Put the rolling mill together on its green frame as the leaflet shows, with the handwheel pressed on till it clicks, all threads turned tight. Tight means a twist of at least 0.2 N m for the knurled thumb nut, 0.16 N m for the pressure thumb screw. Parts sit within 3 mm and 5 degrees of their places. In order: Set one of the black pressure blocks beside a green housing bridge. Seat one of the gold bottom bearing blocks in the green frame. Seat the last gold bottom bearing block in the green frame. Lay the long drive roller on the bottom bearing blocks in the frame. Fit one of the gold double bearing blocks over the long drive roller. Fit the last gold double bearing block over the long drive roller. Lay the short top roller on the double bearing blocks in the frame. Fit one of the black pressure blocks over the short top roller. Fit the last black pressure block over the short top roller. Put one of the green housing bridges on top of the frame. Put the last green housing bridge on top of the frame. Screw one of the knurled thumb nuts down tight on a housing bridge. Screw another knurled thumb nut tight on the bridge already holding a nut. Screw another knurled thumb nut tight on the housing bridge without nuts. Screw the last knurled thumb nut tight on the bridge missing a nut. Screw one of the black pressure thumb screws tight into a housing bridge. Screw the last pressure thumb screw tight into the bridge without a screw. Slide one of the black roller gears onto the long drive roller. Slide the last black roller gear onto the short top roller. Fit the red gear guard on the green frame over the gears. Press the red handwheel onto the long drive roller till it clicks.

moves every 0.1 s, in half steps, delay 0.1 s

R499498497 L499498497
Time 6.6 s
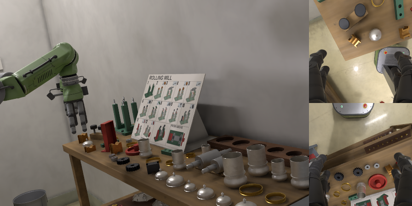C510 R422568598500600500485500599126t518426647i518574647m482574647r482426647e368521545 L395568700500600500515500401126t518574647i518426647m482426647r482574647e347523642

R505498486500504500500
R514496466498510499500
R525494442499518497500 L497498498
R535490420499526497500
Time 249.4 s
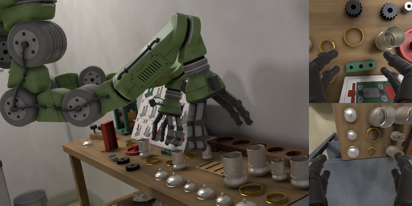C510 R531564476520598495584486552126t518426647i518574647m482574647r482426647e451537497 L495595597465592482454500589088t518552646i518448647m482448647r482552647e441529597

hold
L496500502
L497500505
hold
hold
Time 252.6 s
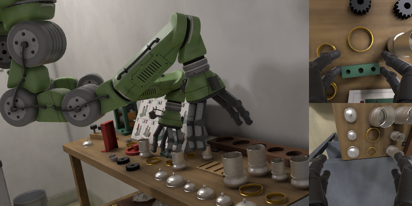C510 R531564476520598495584485552126t518426647i518574647m482574647r482426647e451537497 L494604591466592482454500589080t518548647i518452647m482453647r482548647e439535594

Lm500494500r500502500
Lr500502500
L497498501r500502500
L497482501m500498499r500503500
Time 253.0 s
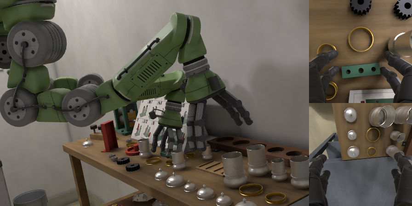C510 R531564476520598495584485552126t518426647i518574647m482574647r482426647e451537497 L494604591466592482454500589088t518552647i518448646m482447647r482549647e439535594

L497464501t500496500i500503500m500500499r500497500
L497452501503494499500t500490500i500509500m500507500r500491500
L496454502507486500500t500488500i500512500m500512500r500489500
L499466502513472499500i500512500m500512500r500488500
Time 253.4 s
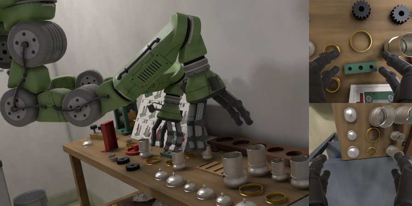C510 R531564476520598495584486552126t518426647i518574647m482574647r482426647e451537497 L494597591466593482451499587076t518545647i518454646m482449647r482545647e438532594

L499484502520454499500i500512500m500512500r500488500e485500494
L501496503527438496500t500497500i500512500m500512500r500488500e477516494
L501502503529426496500t500493500i500512500m500512500r500488500
L501502503529420493500t500488500i500511500m500512500r500493500
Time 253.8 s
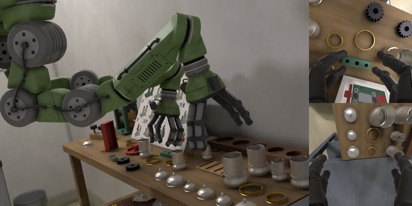C510 R531564476520598495584486552126t518426647i518574647m482574647r482426647e451537497 L495594592474596487422488562054t518538647i518468647m482464647r482531647e434531593

L499504504526418491500t500488500i500505500m500511500r500494500e468514493
L499504504524418490500t500493500i500504500m500505500r500496500
L501504503521418490500t500494500m500504500
L502504501518418488500t500493498i500510498m500509498r500490497
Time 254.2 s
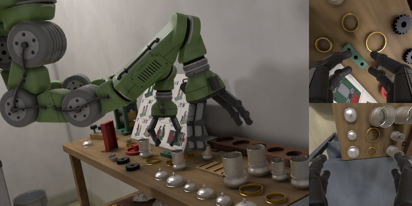C510 R531564476520598495584485552126t518426647i518574647m482574647r482426647e451537497 L496595593487599493401487503034t518526647i518476647m482475647r482524647e427534591

L501504503515420486500t500498500i500501500m500502500r500499500
L501502503512432486500e473514494
L501502503508448488500r500504501
L499502502505472493500
